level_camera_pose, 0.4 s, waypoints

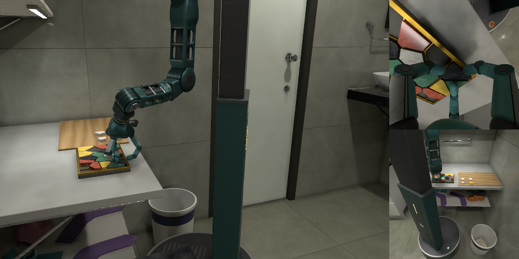R -261 441 1058, -2 100 -4, 58 -2 -81, 38, tips 0 -28 136, 24 14 137, -23 13 137. Base. Camera 470, 0 29 96, 100 -1 0
R435610515498600496558498419038t500500500i500500500m500500500 B500500500

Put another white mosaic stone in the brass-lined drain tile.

R428605528498600497554498416036t500501500i499499500
